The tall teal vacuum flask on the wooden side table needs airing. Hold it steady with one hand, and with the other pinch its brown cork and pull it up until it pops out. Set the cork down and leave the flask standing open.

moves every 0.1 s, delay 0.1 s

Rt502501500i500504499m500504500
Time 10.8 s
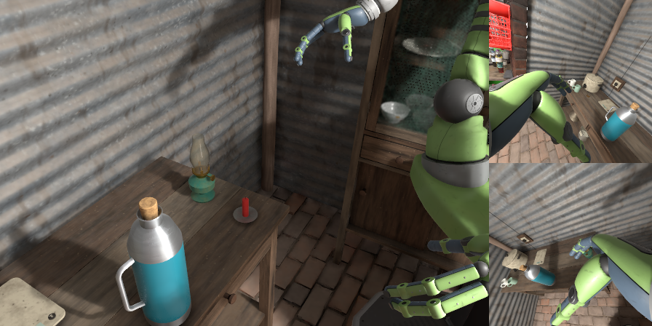C535 R546589482460559430426525563118t515472641i523610644m506610644e677541539 L559609339438565544566512574118t515527641i523390644m506390644e691532354

Rt500511504
Rt496513502
Rt493514503
Rt494512502m500501500
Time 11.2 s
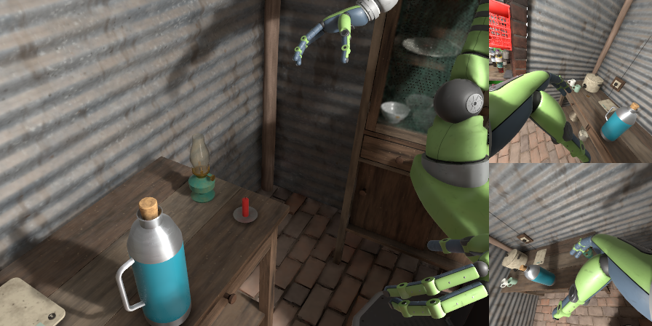C535 R546589482460559430426525563112t511487644i523614643m506614644e677541539 L559610339438565544566512574118t515527641i523390644m506390644e691532354

Rt497509503
Rt500508502
Rt501507501
Rt501507501
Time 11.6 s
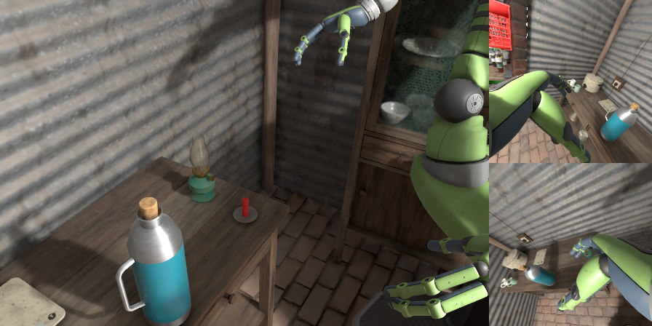C535 R546589482460559430426525563102t509497647i523614643m506615644e677541539 L559610339438565544566512574118t515527641i523390644m506390644e691532354

Rt501507501
Rt501507502
Rt501507501
Rt501507501
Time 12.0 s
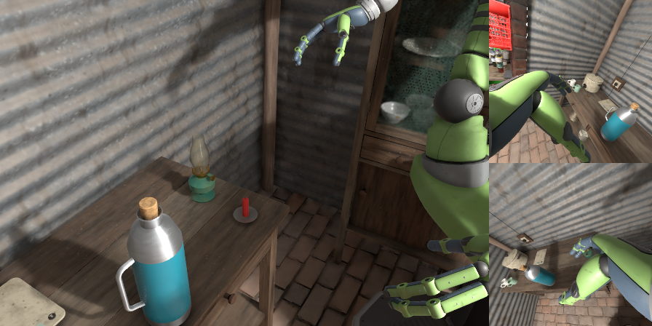C535 R546589482460559430426525563093t511507649i523614643m506615644e677541539 L559610339438565544566512574118t515527641i523390644m506390644e691532354

Rt501507500
Rt501507500
Rt501507500 Lt500501499i500498499
Rt501507501 Lt500507496i500491495m500495497
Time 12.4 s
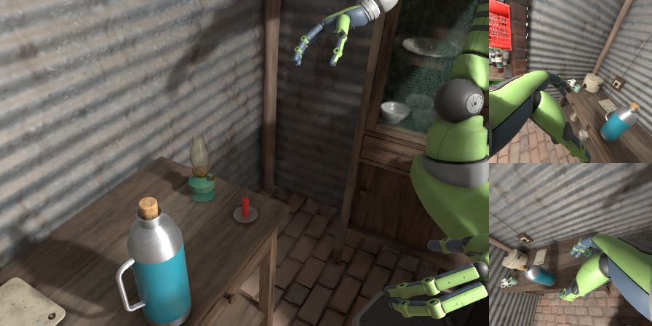C535 R546589482460559430426525563085t512514649i523614643m506615644e677541539 L559610339438565544566512574118t515528641i523389644m506390644e691532354

Rt501507501 Lt500514492i500483489m500488493
Rt501507500 Lt500519487i500483487m500486490
Rt501509500 Lt500515488i500487490m500486489
Rt501510499 Li500491493m500490491
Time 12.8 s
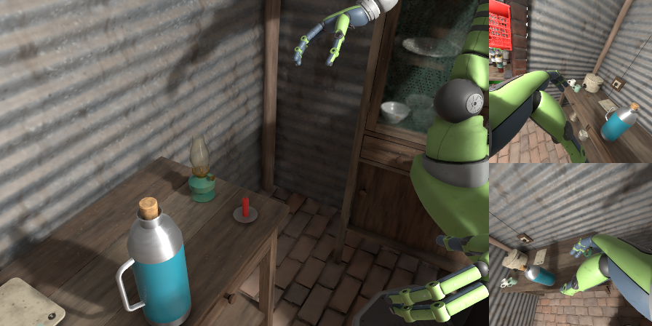C535 R546589482460559430426525563074t513525650i523614643m506615644e677541539 L559610339438565544566512574118t515549626i523369629m506373631e691532354

Rt501509500 Lt500504495m500491493
Rt501508499 Li500498498
Rt501507499 Lt501500500i500501501m500499500
R497500497501499500500t501507499 L497502502501500500500t500496504i500505504m500504504
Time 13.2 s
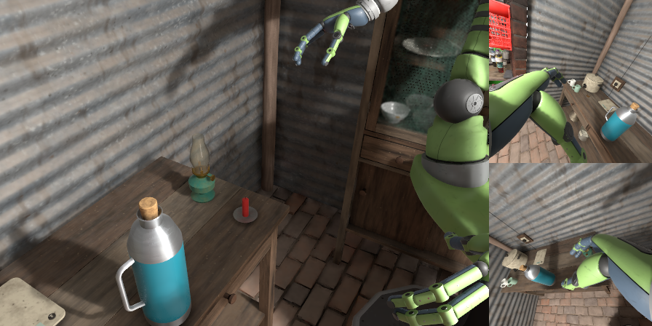C535 R546589482460559430426525563065t515535649i523614643m506615644e677541539 L559610339438565544566512574118t515551624i523366627m506366627e691532354

R493502492503499500500t501507499 L492505506504501501500i500505504
R486504484506497501500t501507499 L484511511507502501500t500497504i500504504m500504504
R479506477508496502500t501507499 L476516516510503502500t500498501i500503501m500501500
R472508470511495502500t501506499 L468522522512503502500t500486509i499513504m500507501
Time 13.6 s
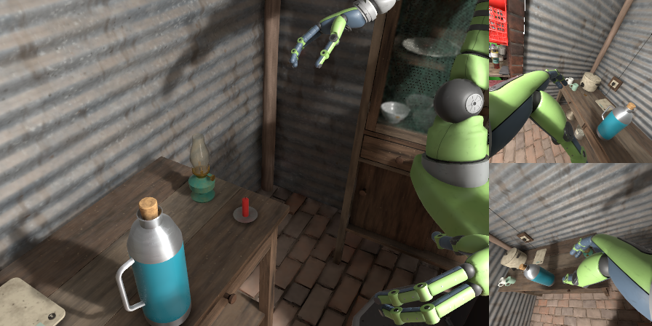C535 R541591476462564433424519562056t516544648i523614643m506615644e671537535 L553614344439560552568506573118t515546629i523373632m506372631e684532351

R466510464513494502500t501505498 L462526527514503503500t500501500i500502501m500501501
R462512459515493502500t500499498 L458530531515502504500t500492505i500507503m500504502
R460513457515493503500 L456532533515501504500t500506496i500493498m500497499
R460512457515493503500t499493499 L456532533514500504500m500497499
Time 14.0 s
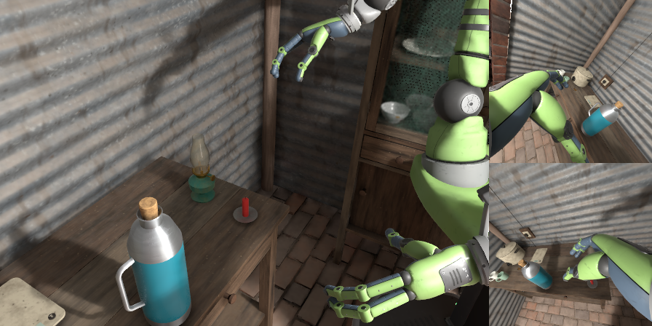C535 R529595464466573441419508558056t516543646i523614643m506615644e651531527 L540622354438548562570497572118t515540633i523378634m506375632e663534343

R461512458515493503500t499490500 L456532533512499504500
R461512458515492503500t499492500 L457532533511497504500
R461512458515492503500 L458533533509496504500
R460512458515493503500 L459533534508495504500
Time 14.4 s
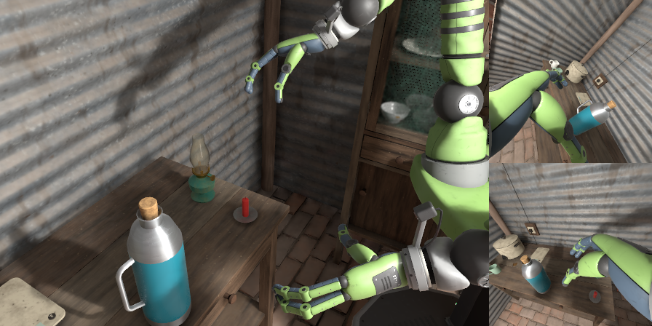C535 R514600449469583453414495550065t515534646i523614643m506615644e624532524 L523634367435536567568490572118t515545629i523372632m506371631e639542338

R461513458515493503500 L459533533506494504500
R460513458515493503500 L459534533505493504500
R460514459515492503500 L459534533504492504500
R460514459515492504500 L459535533503491504500
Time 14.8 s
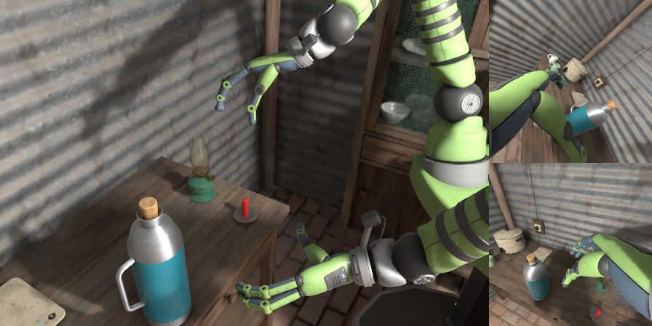C535 R499606435470590467410484540065t515534646i523614643m506615644e599539516 L507646379428528563563487577118t515545629i523372632m506371631e615553341

R460514460515492504500 L459535532501489505500
R460514460515493503500 L460537531500488505500
R459515461516493503500 L461538531499487505500
R459516461516493503500 L461540530498486505500e449549545
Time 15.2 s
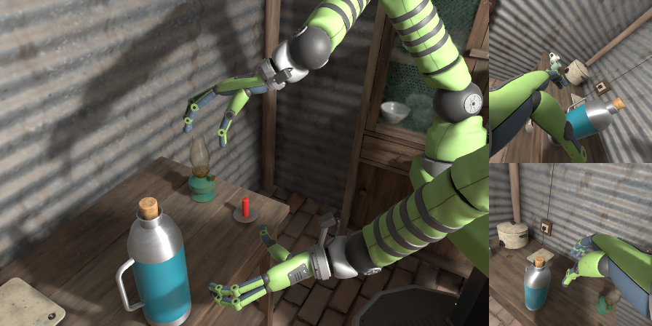C535 R484612421470594483407475527065t515534646i523614643m506615644e581549502 L492659389419523553552490585118t515545629i523372632m506371631e595568353

R458517463515492504500 L462541529497485506500
R460516467514493503500 L466540525496485506500
R464514473512494503500 L472537520496485505500
R472511479510495503500 L479530514497487504500
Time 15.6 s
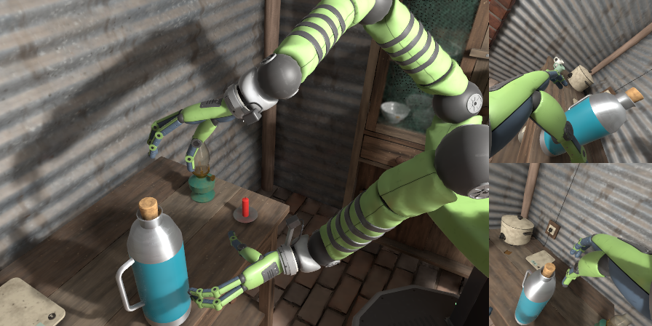C535 R468618409468595497406469513065t515534646i523614643m506615644e569561485 L478674398409520536536497593118t515545629i523372632m506371631e580587369

R479508485507496503500 L485523510498490503500
R487505492505498502500 L491514505499493502500
R495502496502499501500
L500501501
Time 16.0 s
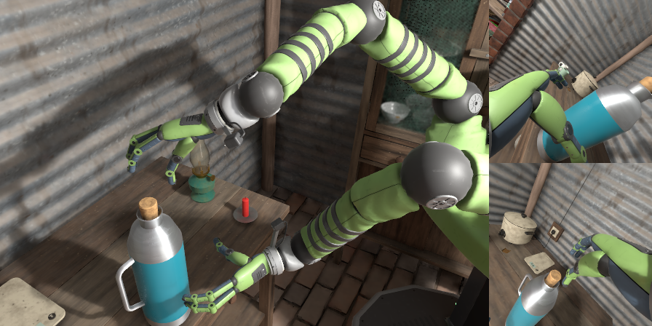C535 R462620406466594503406466508065t515534646i523614643m506615644e566566478 L474680400405518527527499596118t515545629i523372632m506371631e576597376

hold
hold
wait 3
R502498500 L501497500
hold
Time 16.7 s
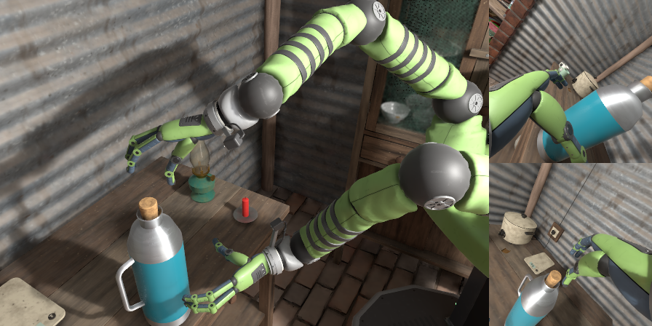C535 R462621406466594503406466508065t515534646i523614643m506615644e566566479 L474680400405518527527499596118t515545629i523372632m506371631e576597376

R502498500
hold
hold
R500499500 L492500502t500499502i500503503m500503503
R499499499500500499500 L481501506t500497503i500505504m500505504
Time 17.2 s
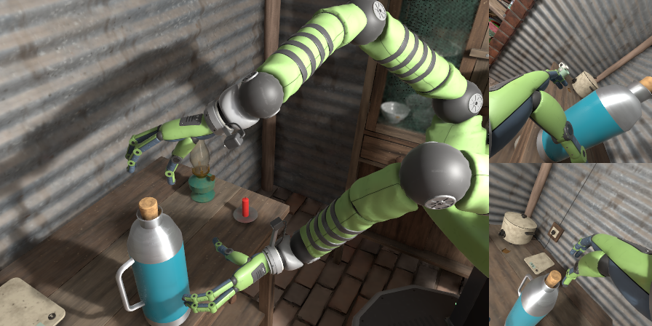C535 R462620406466594503406466508065t515534646i523614643m506615644e566566479 L473680400405518527527500596118t515545630i523372632m506372632e576597376

R497501498500500498500 L466504510t500496504i500505504m500505504
R496502497500500496500 L457506513t500495504i500506504m500505504
R495503497500500496500 L456506513t500495503i500505503m500505503
R495504497499500495500 L461505512t500496502i500505503m500505503
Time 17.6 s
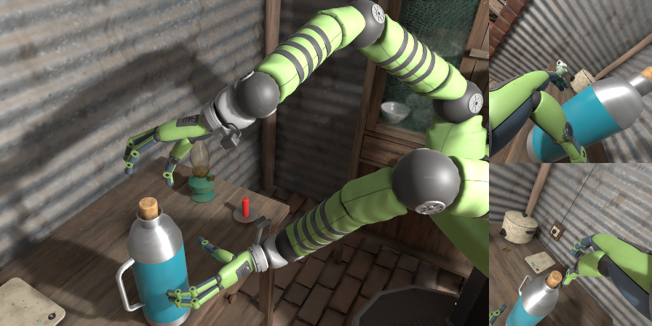C535 R461621405470595503405469508065t515534646i523614643m506615644e564569477 L459682404405518527527499596118t515539635i523380638m506379637e573606381

R496506498499500495500 L470504509499500501500i500505503m500505503
R497507498499500495500 L479503506i500504503m500505503
R497508499500500495500 L489501503t500499501i500505503m500505503
R498508498500500495500 L496499502500500500500t500497502i501505503m500505503
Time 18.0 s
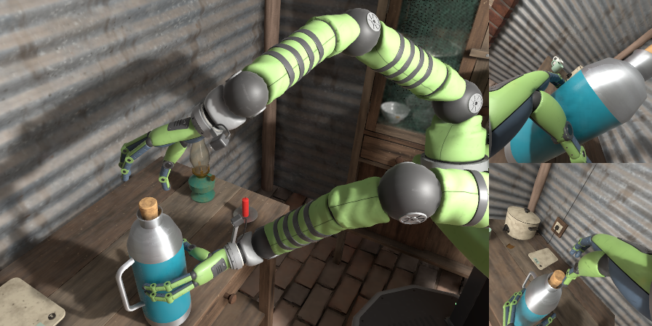C535 R459624404475597502403475508065t515534646i523614643m506615644e562573474 L450684407405517527527500596118t515536636i523384641m506384641e572614385

R499508499500500495500 Lt500497501i501506502m500505502
R499508499499500495500 Lt500497501i500501500m500505502
R499508500499500495500 Lt500493503m500501500
R499508500499500495500 L501499501t500495503i500499500m500499500
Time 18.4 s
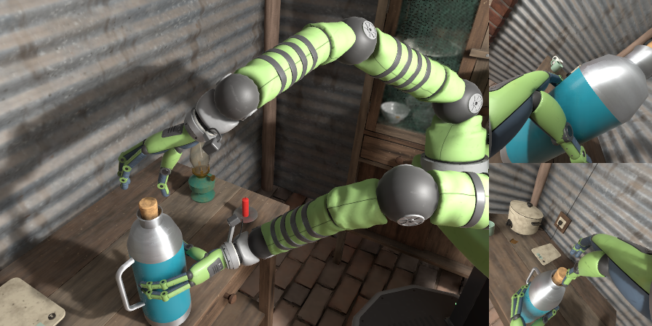C535 R459627403482598501402482508065t515534646i523614643m506615644e561577472 L449684407405517526527500596118t516533638i523388643m506389643e572614385

R500508500500500496500 Lt500496503
R501506500500500496500 Lt500496502
R501504500500500497500 Lt499496502
R501503500 Lt499478506i499516503m500509501
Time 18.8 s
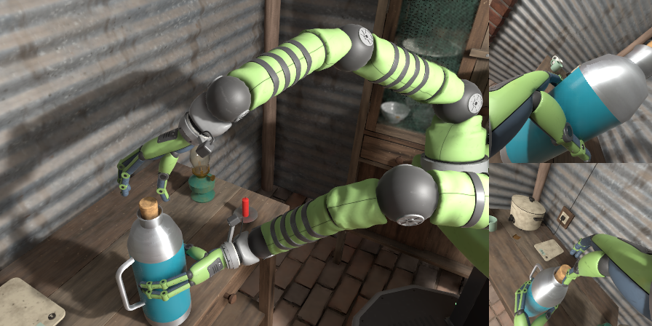C535 R458630404488599501401488508065t515534646i523614643m506615644e559580471 L449684407405517527527500596118t516526641i523386642m506387643e572614385

R501502500500500499500 Lt500454507i498531503m500517500
Lt502435504i498544501m500525500
Li498545501m500527500
Li498546501m500528500
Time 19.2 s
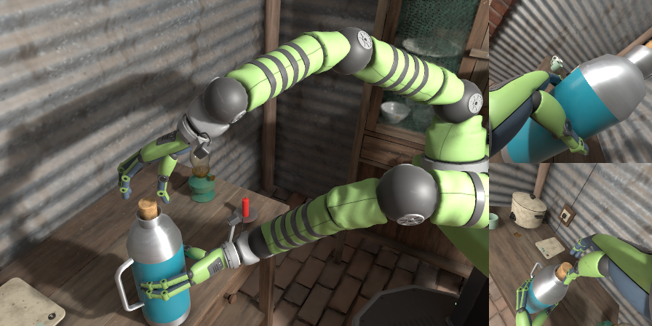C535 R458631404489599501401489508065t515534646i523614643m506615644e559580470 L449684407405517527527500596110t515512645i523388642m506387643e572614385

hold
R501500500
R501505500
R501512499
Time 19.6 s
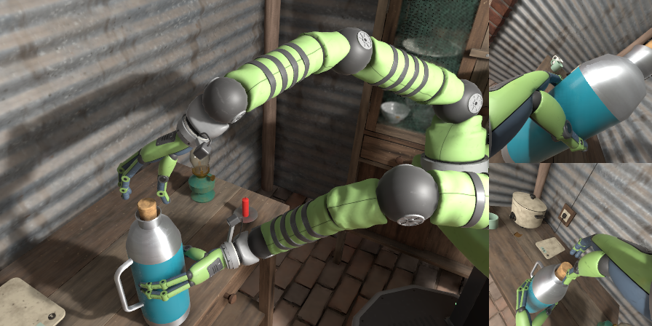C535 R458631403489599501401489508065t515534646i523614643m506615644e559581470 L449684407405517527527500596110t515512645i523388642m506387643e572614385

R501515499
R501515500
R501511500
R501508500
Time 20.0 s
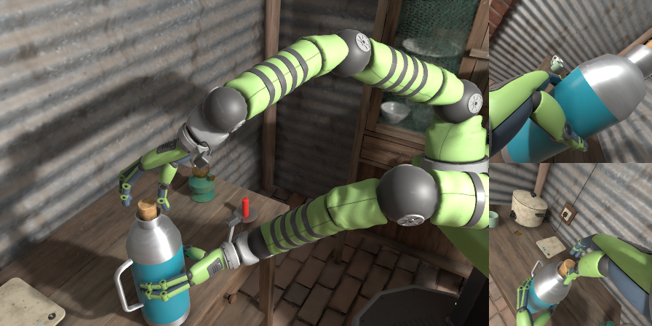C535 R458637403489599501401489508065t515534646i523614643m506615644e558582471 L449684407405517527527500596110t515513645i523387642m507387643e572614385

hold
Lt503449501
hold
R502499501
hold
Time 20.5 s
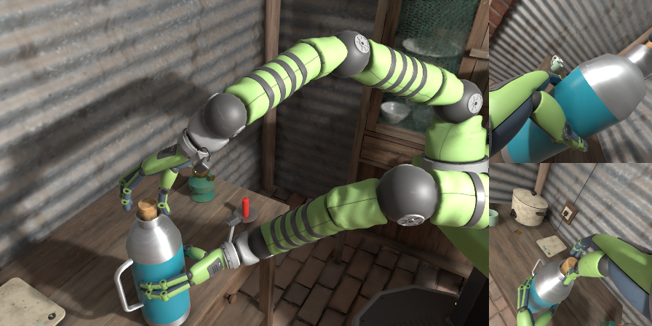C535 R458638403489599501401489508065t515534646i523614643m506615644e558582471 L449684407405517527527500596111t515513645i523387642m507387643e572614385

hold
Rt502515499i500492501m500490500
Rt505531495i501483503m500483501
Rt505531494i503483503m500483501 Lt503450501i497547501m499529500
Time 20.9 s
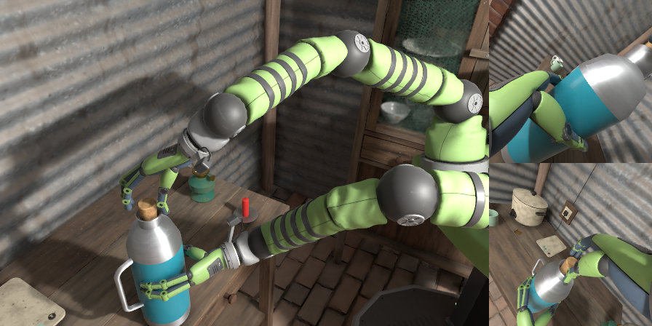C535 R458638403489599501401489508041t517549645i523605644m506605644e558582471 L449684407405517527527500596111t515513645i523387642m507387643e572614385

Rt506530491i501483502m500484500
Rt506529489i500483501m500484499
Rt505529488m501484499
Rt504530488
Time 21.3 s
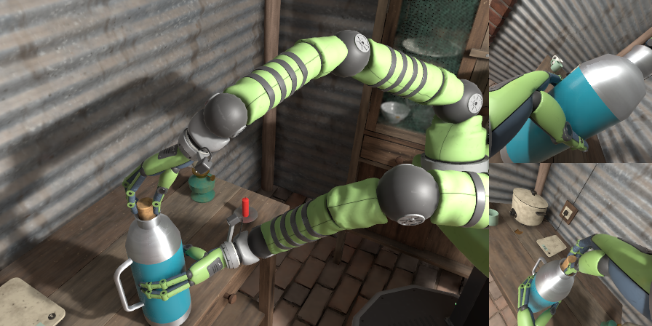C535 R458638403489599501401489508027t520556644i527598646m506598645e558582471 L449684407405518527527500596111t516513645i523388642m506388644e572614385

Rt503530488
Rt502530488
hold
hold
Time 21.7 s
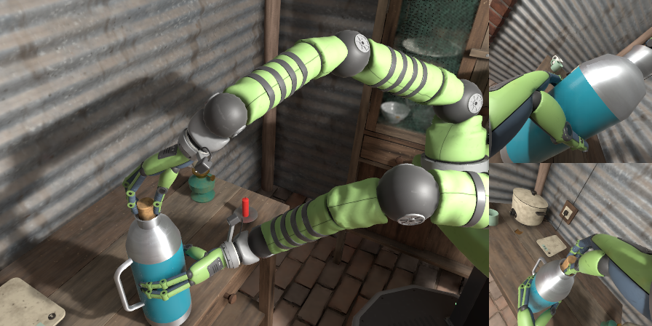C535 R458638403489599501401489508027t519556644i527598646m506598645e558582471 L449684407405518527527500596111t516513645i523388642m506388644e572614385

R500497500 L501503500t502451501i498548500
R500495500 L501506500
R500491500 L501509500
R500487500 L501510500
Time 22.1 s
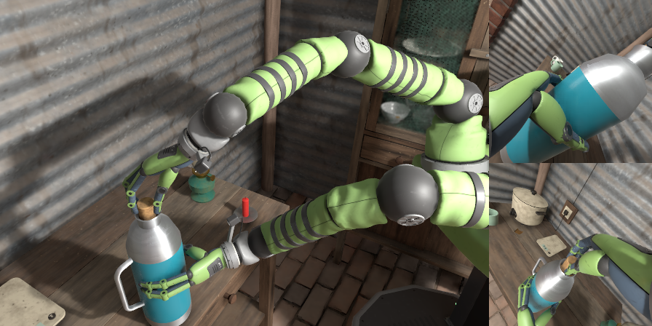C535 R458638403490599501401490508027t518556644i527597646m506598645e558582470 L449684407405517526527501596111t518514645i524389643m507389644e572615385

R500482500 L501511500
R501476500 L502510500t500443500i497542501m499523499
R502480500 L502508500
R501478500 L503506499
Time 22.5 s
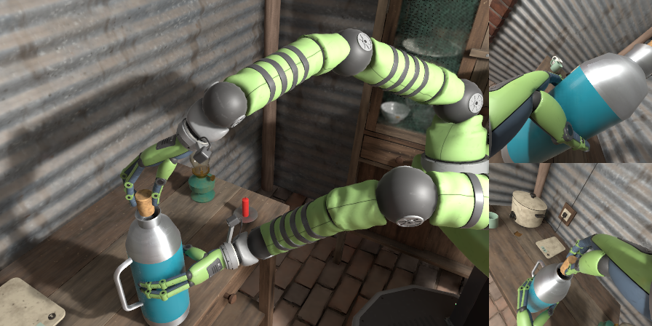C535 R458632403489599501401489508027t518556644i527597646m506599645e559581470 L449684407405517526527501596110t519513645i525388642m508388644e572616386

R504477505 L504503499
R509479512e502487515 L504501500
R514484524e503479531 L504500500
R518490530 L503500500
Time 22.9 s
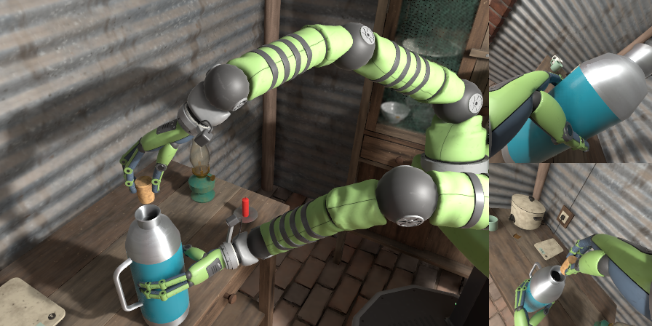C535 R460625407488599501401488508027t518556644i527597646m506599645e560576474 L449684407405518527527500596110t517513645i524388642m507388644e572615385

R515494524 L503500500
hold
hold
hold
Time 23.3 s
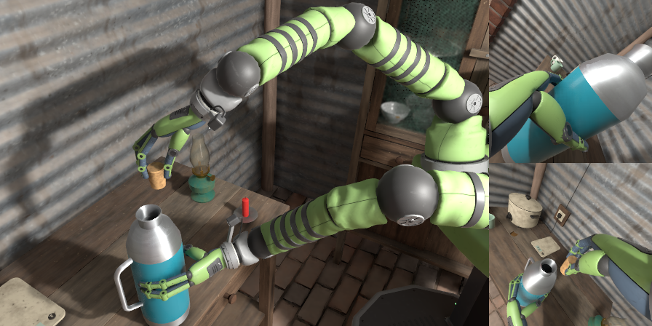C535 R464623413488599501401488508027t518556644i527597646m506599645e562570482 L449684407405517527527500596110t516513645i524388642m507388643e572615385

hold
R506505508t507530488 L503500500t502458503i498532503m499519501
R511513516500501500500t506522492i498489501m501490500 L504500500t501486503i499511503m500506501
R517525528500502500500 L506500499t500501500i500499500m500499500
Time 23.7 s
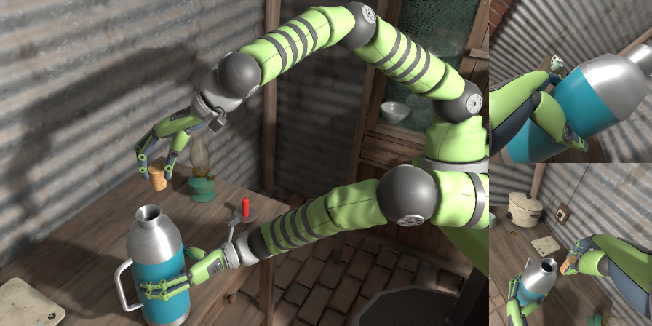C535 R465625415489599501401488508027t520557644i527598646m506599645e563569485 L449684407405517527527500596112t516514645i524387642m507387644e572614385

R521534534500503500500t502521492i498487500 L508499498t500501500i500500499m500499499
R522543536500503500500t500521492 L516497496t500501500i500500499m500499499
R521547534500503500500t498521491e502495527 L525494493i500500499m500499498
R518552530500503500500e498502521 L537489488t500505498i500496497m500496496
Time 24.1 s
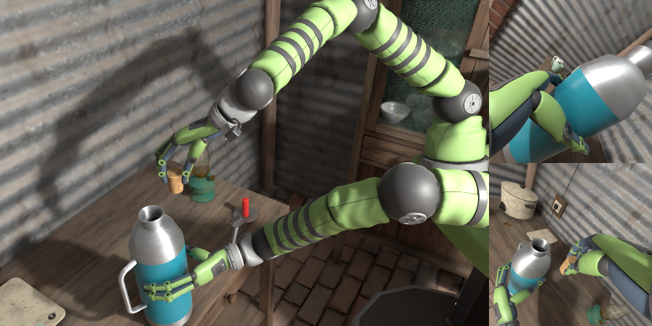C535 R472640427488599501401488512027t518556644i527597646m506599645e566564496 L454684406405517527527500596118t516517644i524384641m507384642e572610383

R516554525500503500500 L546484483500500500500t499519492i499489492m499491492
R513557521500503500500 L550479477500500499500t499525488i499483487m499486489
R511558516500503499500 L548474472500500498500t499523487i499486489m499485488
R509560513500503499500 L541470466499501496500t500516486
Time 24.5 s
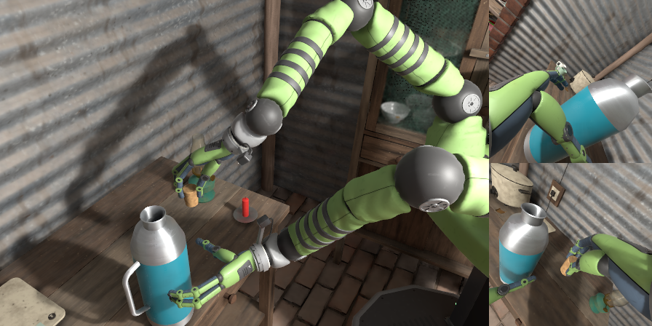C535 R477660436488599502402488516027t515556643i527597646m506600645e564566500 L470677398405518527527500596118t515542633i523368628m506370630e576595375

R507561510500503500500e483525496 L534468461498501495500
R506561508500503500500e481530495 L524467454498501494500m500499499
R505561505500503500500 L516469450498501494500
R503561504500503500500 L507471447498501494500
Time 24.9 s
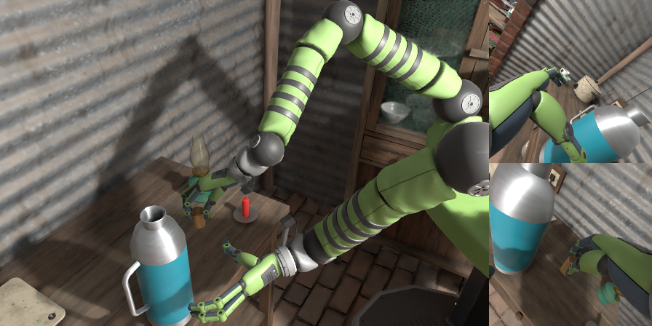C535 R479686439489599502403489520027t515557643i527597646m506600645e558576498 L480665381408526528529500596118t515550624i523366626m506365626e585578363

R502561502 L501475445498501495500
R502556502 L497480449499501495500
R502550501 L495485456499501496500
R501541501 L495490467499501497500
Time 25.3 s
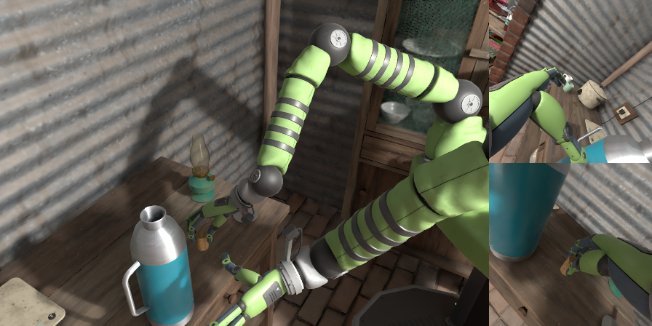C535 R479706439489599502403489521027t515557643i527597646m506600645e552588494 L479659363410532528530500595118t515550624i523366626m506365626e593571353

R501535501 L496493476499501497500
R501526500 L498496486
R501519500
R500511500
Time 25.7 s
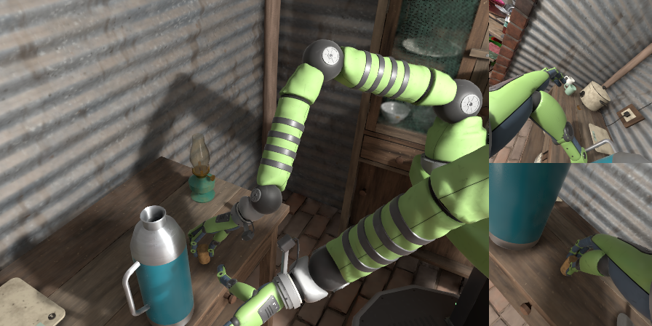C535 R479715439489599502403489521027t515557643i527597646m506600645e549596492 L478658358411534529531500595118t515550624i523366626m506365626e595569350

R501507501
R501503500
hold
hold
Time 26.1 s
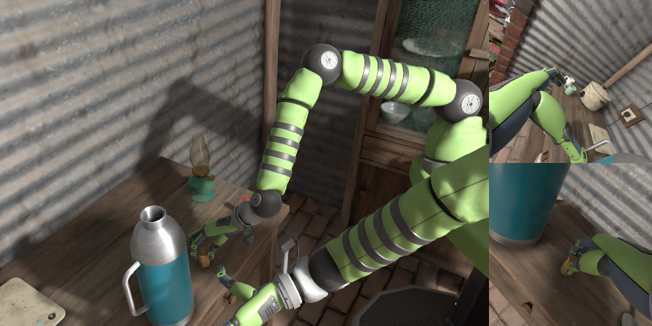C535 R479716439489599502403488521027t515557643i527597646m506600645e549597492 L478658358411534529531500595118t515550624i523366626m506365626e595569350

L501499500
R501501501500500500500t503485502i500506500m500509500
Rt504479503i500511498m500511499
Rt504480503i499511498m499511499
Rt500485502i499511498m500511499
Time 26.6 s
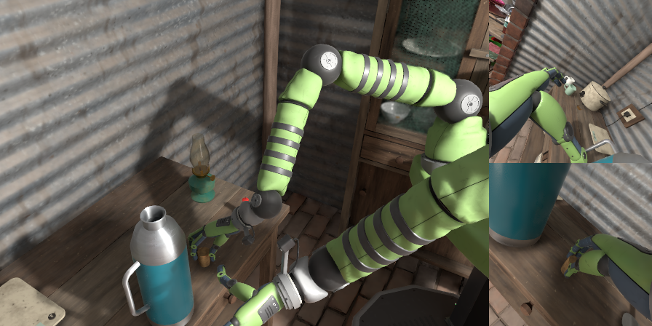C535 R479717440488599502403488521050t519542645i527605645m506609645e548597492 L478658358411534529531500595118t515550624i523366626m506365626e595569350

R501498500t497490501i498509498
Rt496494500i498508498m500506500
hold
Ri499503499
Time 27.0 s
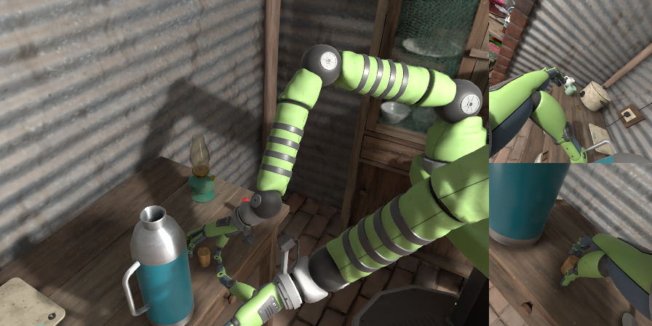C535 R479717440489599502403488521073t515530646i525617642m506619645e548597492 L478658358411534529531500595118t515550624i523366626m506365626e595569350

hold
Ri499501500
R501499500i499500500
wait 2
R501490500t500502499
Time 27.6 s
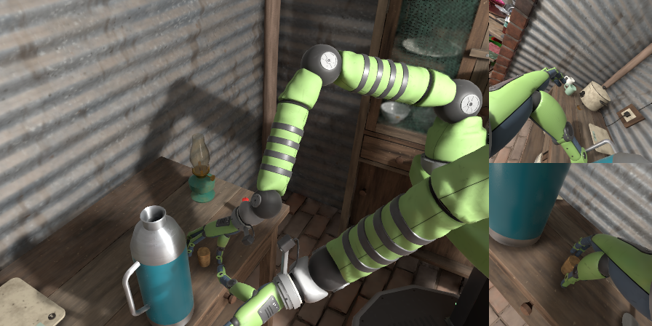C535 R479717440489599502403488521072t516532647i524618642m506619645e548597492 L478658358411534529531500595118t515550624i523366626m506365626e595569350

R501480500t500503501
R502466500501500503500t500503501
R505457501501500506500t500503501
R510450502502500510500t500502500e513467507
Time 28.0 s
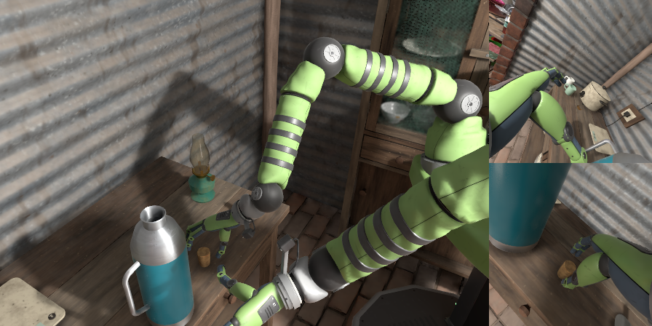C535 R479707439485599503403485521069t516535649i524618642m506619645e551590493 L478658358411534529531500595118t515550624i523366626m506365626e595569350

R514448504503500513500t500502501 Le498500504
R517453504503500514500t500502500
R517462504503500513500t500502500
R512478503502501508500
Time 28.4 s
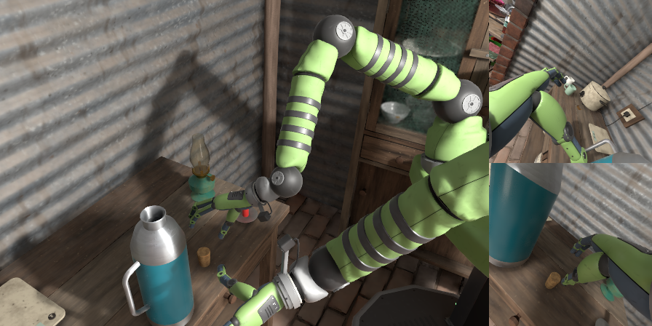C535 R484690441469595506407469520067t516537649i524618642m506619645e556578495 L478658359411534529531500595118t515550624i523366626m506365626e595569351

R506490502t501502499
R502497500500500501500t501502499
hold
Rt500499499
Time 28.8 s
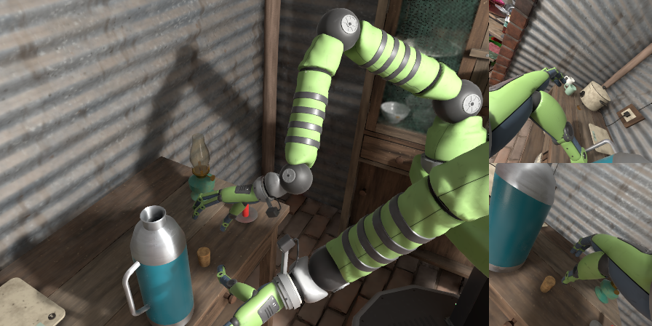C535 R485687441466594507408465520065t516539648i524618642m506619645e557576495 L478658358411534529531500595118t515550624i523366626m506365626e595569351

Rt499496499
Rt499495499
Rt499494499
Rt499495499
Rt499496499
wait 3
